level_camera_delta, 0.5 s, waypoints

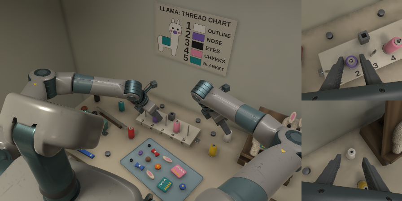R 310 819 770, 48 87 14, 28 0 -96, 57. L 18 864 886, 38 87 33, 66 0 -75, 42. Base. Camera 921, -1 65 76, 100 1 0

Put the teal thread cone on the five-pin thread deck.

R500497494499494501500 L500480501500500501499 B500500500
